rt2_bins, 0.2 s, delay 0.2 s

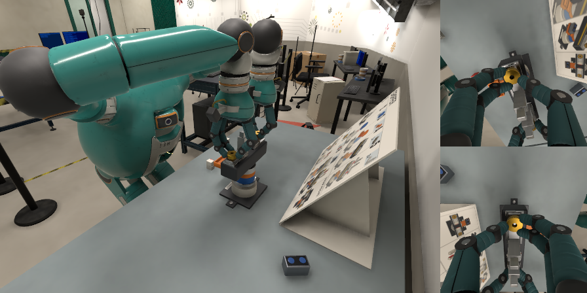R 486 -196 168, 0 0 -100, -99 12 0, 13, tips 0 -16 144, 12 16 145, -12 12 144. L 507 -74 167, 0 0 -100, 85 -52 0, 11, tips 0 14 143, 12 -19 146, -12 -8 143. Base. Camera 652 -601 433, -38 78 -50, 90 43 -2

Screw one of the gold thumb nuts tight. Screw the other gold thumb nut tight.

0 128 128 128 127 129 100 255 128 129 128 128 128 128 128 127 128 128 127 128 128 129 97 254 128 129 129 128 128 128 128 126 129 128 128 128
